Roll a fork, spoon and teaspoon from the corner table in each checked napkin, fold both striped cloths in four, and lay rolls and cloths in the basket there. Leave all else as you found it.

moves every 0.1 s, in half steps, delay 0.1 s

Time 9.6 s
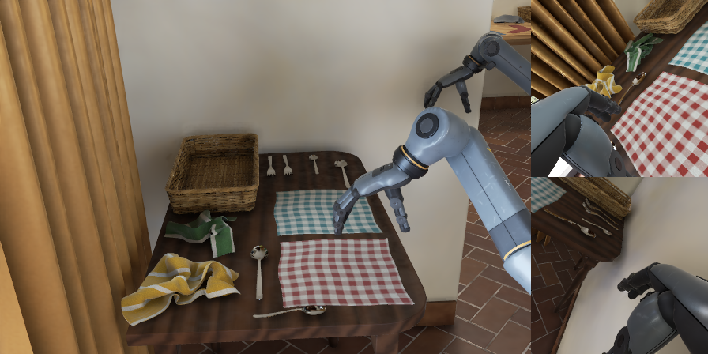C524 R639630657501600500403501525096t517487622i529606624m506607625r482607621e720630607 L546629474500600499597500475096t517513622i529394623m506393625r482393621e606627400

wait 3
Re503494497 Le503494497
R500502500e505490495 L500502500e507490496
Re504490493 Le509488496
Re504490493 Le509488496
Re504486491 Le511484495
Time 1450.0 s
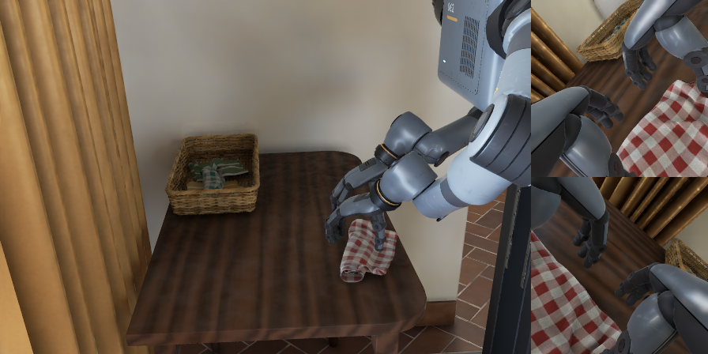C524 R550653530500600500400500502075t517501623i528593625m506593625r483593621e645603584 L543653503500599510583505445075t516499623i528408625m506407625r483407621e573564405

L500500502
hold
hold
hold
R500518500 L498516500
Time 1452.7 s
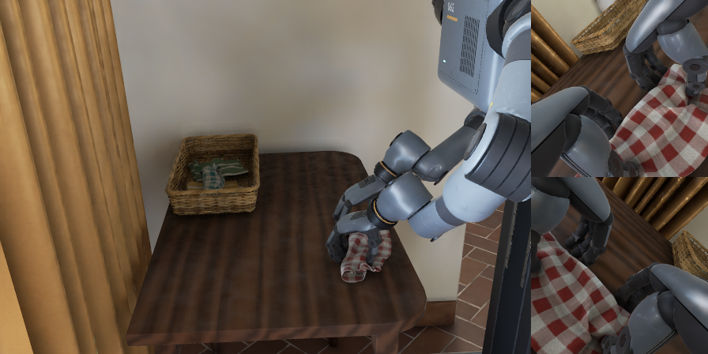C524 R550663530500600500400500502040t517520623i526577625m506578624r485574621e644603585 L542662503500599511583506445042t517484624i526424625m506426625r485426621e573570408

Rt500503500i500496500r500498500 Lm500503499
Rt500502500i500497500r500498500 Lt500493499r500502500
Rt500501500 Lt500493499r500502500
hold
Rt500501500r500499500 Li499507499
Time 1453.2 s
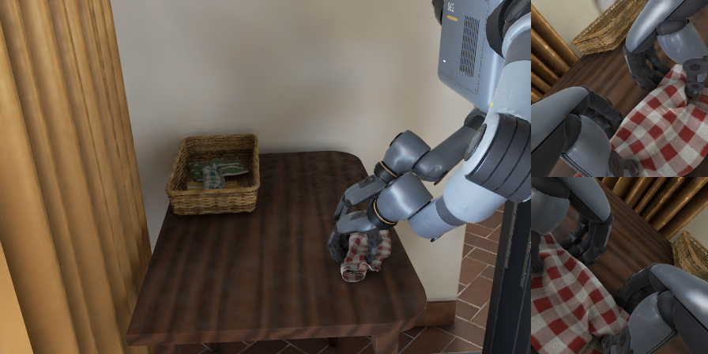C524 R550663530500600500400500502038t517521623i526576624m506575624r485570621e644603585 L542662503500599511583506445038t518481623i526425625m506429624r486432621e574570408

Rt500501500i500498500 Lm500501500
Rt500501500
Rt500501500
hold
Lt499495499
Rt500501500 Lt499496500
Rt500503500i500498500 Lt499495499
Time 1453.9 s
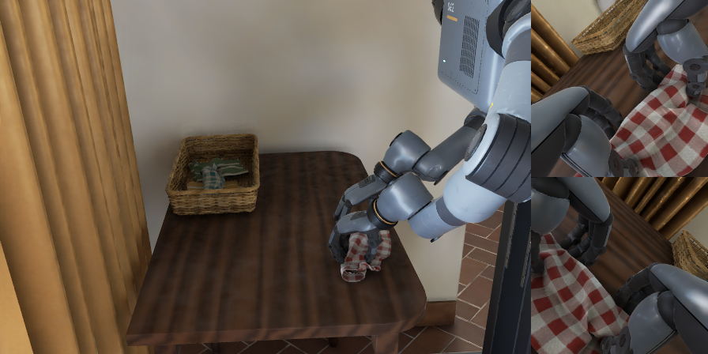C524 R550663530500600500400500502039t517519624i526575625m506575624r485569621e644603585 L542662503500599511583506445037t518481623i526425625m506429624r486433621e574570408

Rt500507499i500496500m500498500 Lt499494499m500501500r500501500
Rt500509499i500495500
Ri500494499r500499500
Rt501508499m500498500 Lt499495500i499507499m500501500
Rt501506499i500495499m500497500r500497500 Lt500495500i500505500m500502500r500501500
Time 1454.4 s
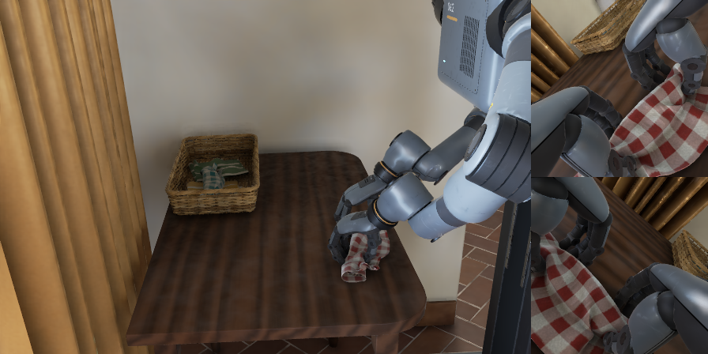C524 R550663530500600500400500502030t517525623i526571624m506573624r485569621e644603585 L543662503500599511583506445030t517477623i526430624m506430624r486434621e574570408

Lm500502500
Rt500504499i500496500m500498500 Lt500494499i500505499m500503500r500502500
Ri500496500m500498500r500498500 Lt500494499i500506499m500503500r500503500
Rt500504500
Rt500504499i500497499m500498499r500498500 Lm500502500r500502500
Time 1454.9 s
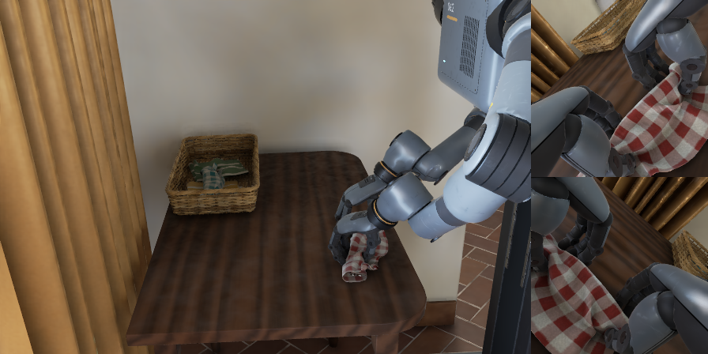C524 R550663530500600500400500502023t517529623i525568624m506569624r486565621e644603585 L542662503500599511583506445025t518474623i525432625m506434624r486437621e574570408

Rt500505499i500496499r500498500 Lt500494499i499506499r500502500
Rm500498500
Li499507499m500501500
Lt499494499r500501500
Rr500499500 Lm500501500
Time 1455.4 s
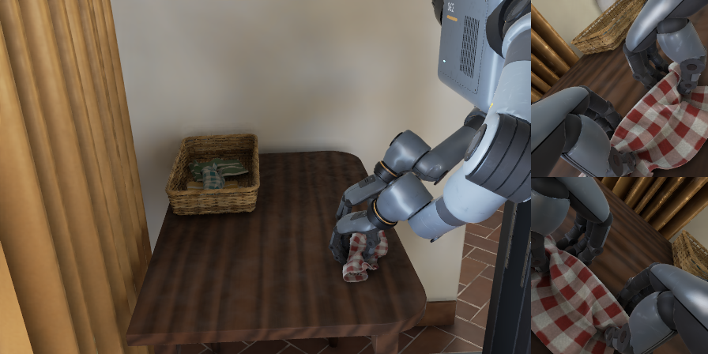C524 R550663530500600500400500502019t518530622i525566624m506567624r486563621e644603585 L542662503500599511583506445023t518473623i525432625m506436624r486439621e574570408

Rt500503500i500498500m500499500 Lt500495499i500505499m500502500r500502500
Ri500498500 Li500505499m500502500
Rt500503500m500499500r500499500 Lm500502500r500502500
Ri500497500m500498500r500498500 Lt500496500
Lm500501500
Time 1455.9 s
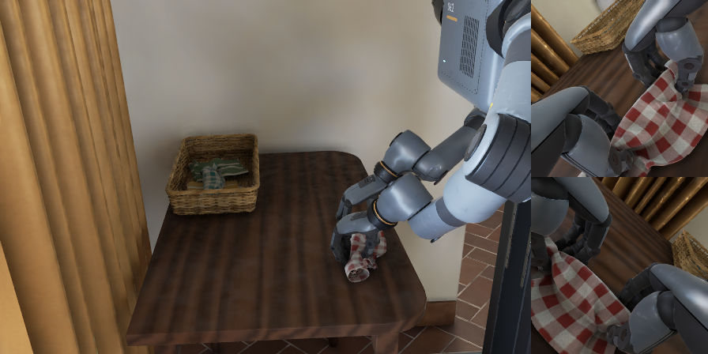C524 R550663530500600500400500502015t517533622i525565624m506565624r486562621e644603585 L542663503500599511583506445015t518469622i525437625m506438624r486441621e574570408

Rt500501500r500498500 Li500505499m500502500r500501500
Rt500500501i500498500r500498500 Lt500495499r500502500
Rt500499500i500499500 Li499506499m500502500
Rr500498500 Lt500494499r500502500
Li499506499m500502500
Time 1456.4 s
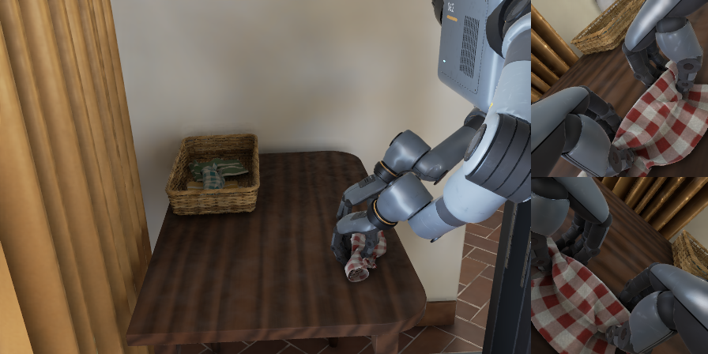C524 R550663530500600500400500502015t517532623i525563624m506564624r486560621e644603585 L542662503500599511583506445013t517469623i525437625m506440624r487443621e574570408

Li499507498r500502500
hold
Lt500495499i499506499r500502499
Lt500497499
Rt500500501 Li500505499
Lt499498500r500501500
hold
Li500504499
hold
Rr500499500 Lr500501500
hold
Lt500498499
hold
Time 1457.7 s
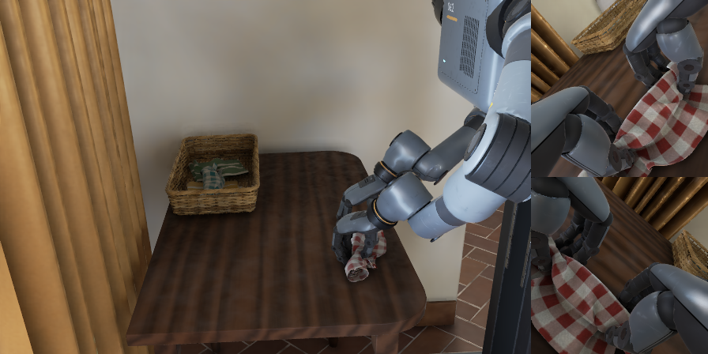C524 R550663530500600500400500502016t517531624i525563624m506564624r486558621e644603585 L542662503500599511583506445013t517469624i525438625m506442624r487447621e574570408

hold
hold
hold
hold
hold
hold
hold
hold
hold
hold
Lt499498500
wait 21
Rt500505498i500497499m500498500 Lt500494499i500506499m500501500
Rt501509498i500495499m500497500 Lt500490498i499508498m500502500
R500500500t501512496i499494498m500497499 Lt501487496i499510497m500503499
Lt501487496i499511497m500503499r500501500
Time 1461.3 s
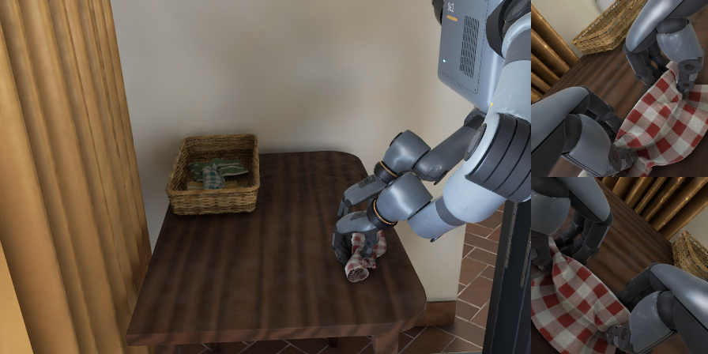C524 R550663530500600500400500502013t517533623i525562624m506562624r486558621e644603585 L542662503500599511583506445012t517469624i525438626m506442624r487447621e574570408

Ri500495499m500498500 Lm500503499
Rt501507498i500496499m500499500 Lr500501500
Rt501502500i500499500m500501500 Li499512496r500501500
Rm500501500 Lt500489497
Rt501504499i500498500
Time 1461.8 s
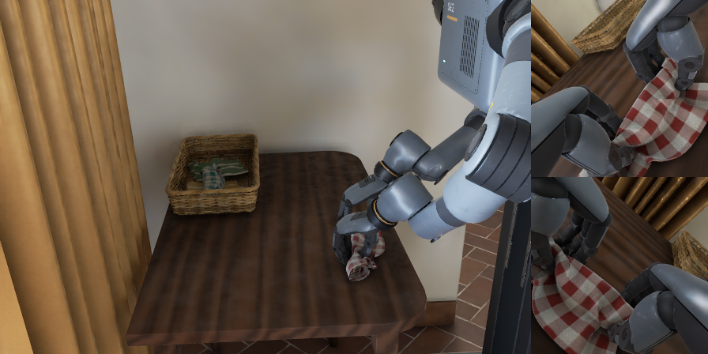C524 R550663530500600500400500502009t516535622i525560624m506561624r486559621e644603585 L542663503500599511583506445007t518466623i525438626m506446623r487448621e574570408

Rt501506499m500499500
Rt502507498i500497499
Rt502508498i500496499m500498500r500498500
Rt502509498i500495499
hold
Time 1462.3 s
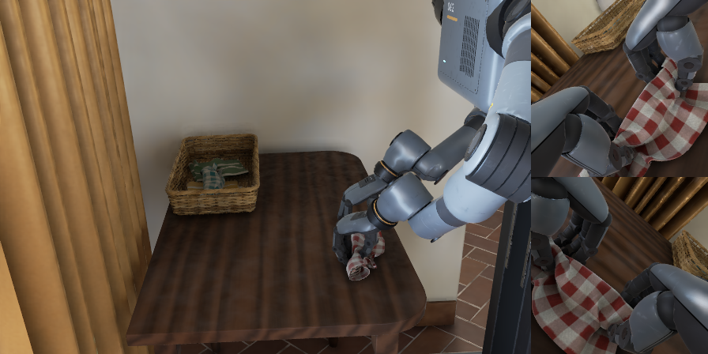C524 R550663530500600500400500502009t516535623i525560624m506561624r486558621e644603585 L542663503500599511584506445007t519466623i525438626m506446623r487448621e574570408

Rt502507498i500497499r500498499
Rt501505499r500497499
hold
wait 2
Rt502507498m500499500
Rt502509498i500496499
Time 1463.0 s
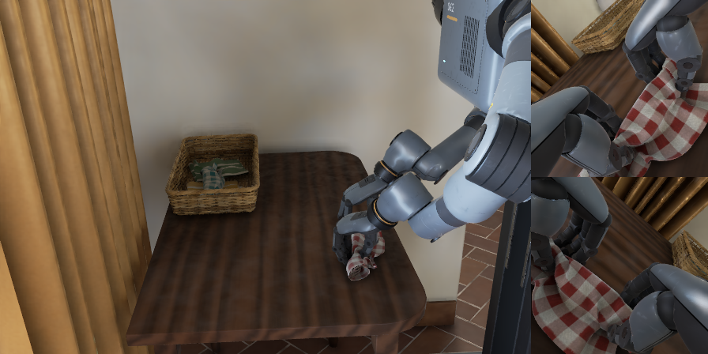C524 R550663530500600500400500502009t516534623i525559624m506560624r487557621e644603585 L542663503500599511583506445007t519466623i525438626m506446623r487448621e574570408

hold
Rt502510497i500495499m500498499
Rt502512496i500494498
Rt502509498i500496499
Rt502506498i500497499m500499500
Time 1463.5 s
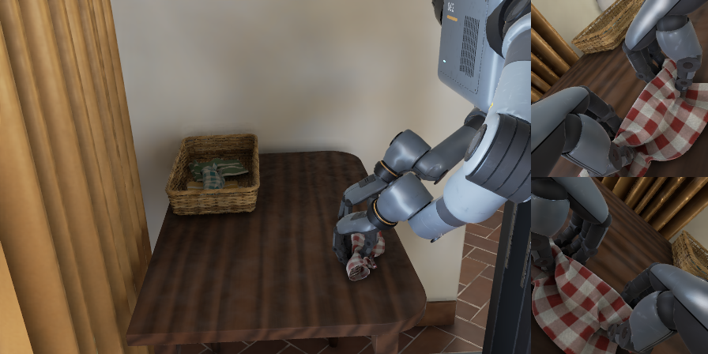C524 R550662530500600500400500502008t516535623i525559624m506559624r487557621e644603585 L542663503500599511583506445007t519466623i525438626m506446623r487448621e574570408

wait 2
Rt502507498
Rt502509498i500496499
Rt502510498
R500500500t502507499 L500498500
R500496500i500497499 L500494500
R500494500t502508498i500496499r500497500 L500492500
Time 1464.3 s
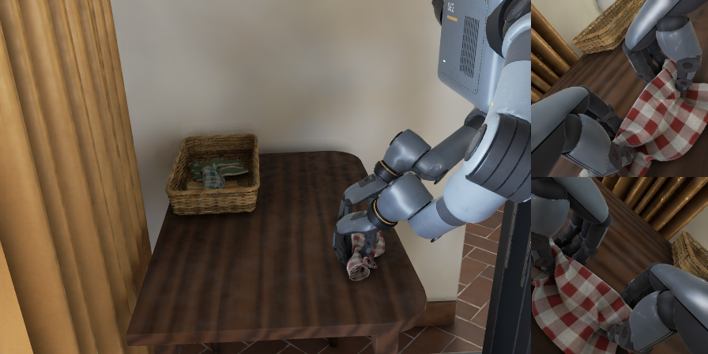C524 R550662530500600500400500502008t516534624i525559624m506559624r487557621e644603585 L542662503500599511583506445007t519466623i525438626m506446623r487448621e574570408

R500492500t502510498i500495499 L500490500
R500490500t502511497m500499500 L500490500r500501500
R498490500t502512496i500494498m500498499 L500490502
R498488500t502513496i499493498m500498499r500497499 L502488502
R500486500 L502486500
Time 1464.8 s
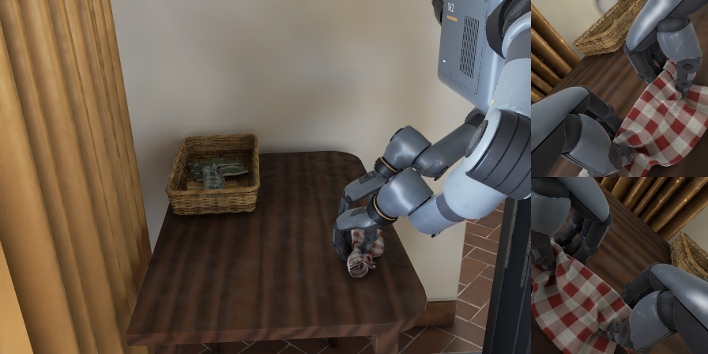C524 R550660530500600500400500502007t516534624i525558624m506557623r487556622e645603585 L542660503500599511583506445007t519465623i525438626m506446623r487449621e574569407

R500486500m500499500 L500486500
R500484500 L500484502
R500484500 L500482502
R500482500 L500482500e492484497
R500480500 L502482500
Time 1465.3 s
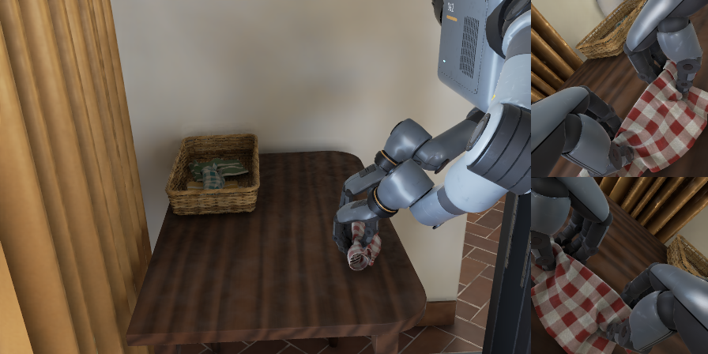C524 R550656530500600500400500502006t517534624i524558624m506556623r487556622e645603585 L542655503500599511583506445006t519465623i525439626m506446623r487449621e573566406

R500482500 L502484500
L500490500
hold
hold
Rt501514496
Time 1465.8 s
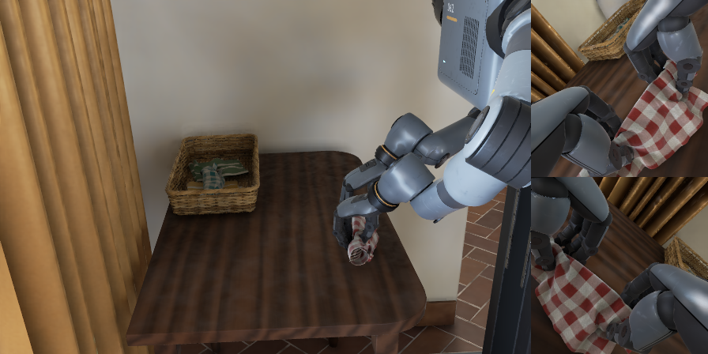C524 R550653530500600500400500502006t517534624i524558624m506556623r487556622e646603584 L542653503500599511583506445006t519465623i525439626m506446623r487449621e572564406

hold
Rm500499500
hold
Rr500497499
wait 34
R497498506 L499498506
R493496513 L496496515
R492494517500498500500 L494494519
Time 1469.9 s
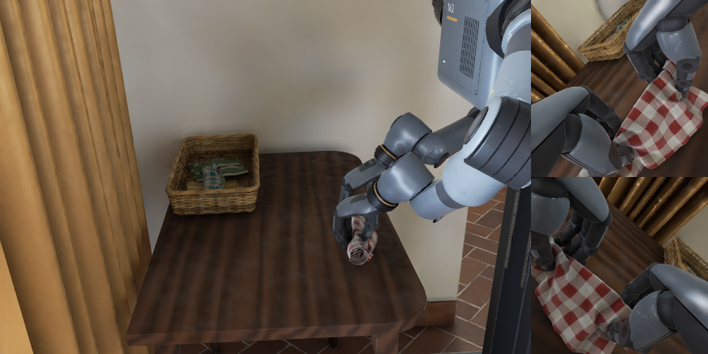C524 R550653531500600500400500502006t516534624i524558624m506555623r487556622e646603585 L542653504500599511583506445006t519465623i525439626m506446623r487449621e572564406

R490494521 L494494521500500500500
R491494523500498500500 L493494525
R491494525500498500500 L491494525500498500500
R487492528500498500500 L491492527
R487492530500498500500 L492492531
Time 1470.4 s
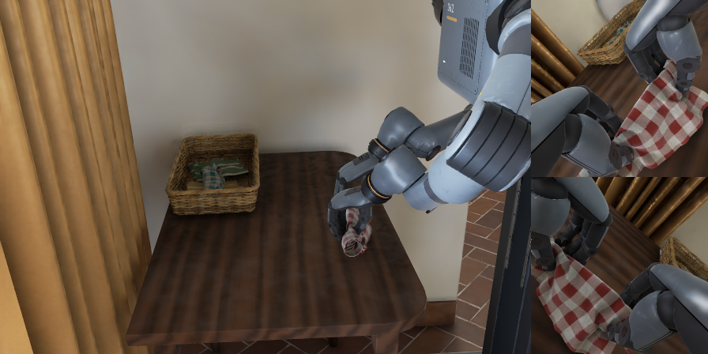C524 R547651538500600500400500500006t516534624i524558625m506555623r487555622e645602589 L540651511500599511584506447006t519465623i525439626m506446623r487449621e567567411

R486492534500498500500 L488492534500498500500
R484494536500498500500r500496498 L488492536e473510529
R484494538500496500500e490498531 L486494538500498502500e471508531
R482494538e490496533 L486494540
R481494540500498500500r500497499 L484494540500498500500
